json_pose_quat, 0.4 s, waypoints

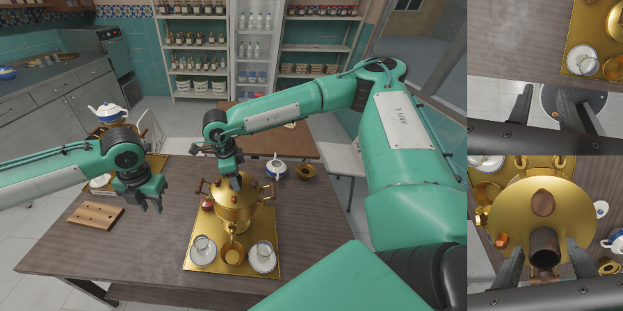R 494 -238 982, -9 -22 -97, 92 -40 0, 58. L 501 22 991, 0 1 -100, -58 -82 -1, 33. Base. Head -27 40. Camera 132 -40 1434, 68 -35 -65, -46 -89 0
{"right": {"position": [0.494, -0.238, 0.982], "rotation": [0.069, 0.831, 0.543, -0.101], "gripper": 0.058}, "left": {"position": [0.501, 0.022, 0.991], "rotation": [0.004, -0.953, 0.303, -0.001], "gripper": 0.033}, "base": [0.000, 0.000, 0.000], "head": [-0.480, 0.700]}

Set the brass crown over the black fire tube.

{"right": {"position": [0.495, -0.254, 1.042], "rotation": [0.062, 0.845, 0.522, -0.096], "gripper": 0.061}, "left": {"position": [0.500, 0.022, 0.991]}}
